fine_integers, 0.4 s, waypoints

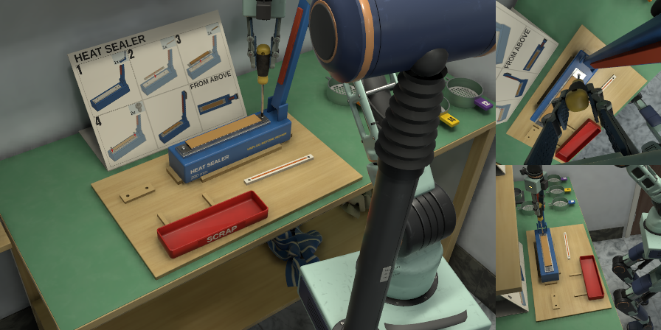R 627 51 1016, 0 -2 -100, -38 -93 2, 31. Camera -561 508 1806, 70 -25 -66, -32 -95 2
62667,5108,101626,30661,-6013,36,3089

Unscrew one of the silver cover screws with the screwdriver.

62542,5363,101426,30031,9009,-68,35
